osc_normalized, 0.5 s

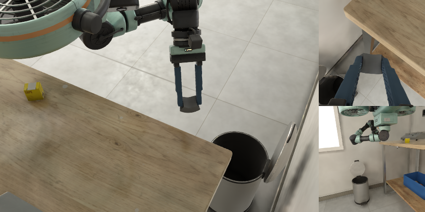R 404 -83 917, 31 -46 -83, -83 -56 -1, 35. Camera 611 -604 1558, -32 56 -77, 88 47 -1

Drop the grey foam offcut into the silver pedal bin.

[0.169, 0.462, -0.598, 0.028, 0.026, 0.455, 0.13]
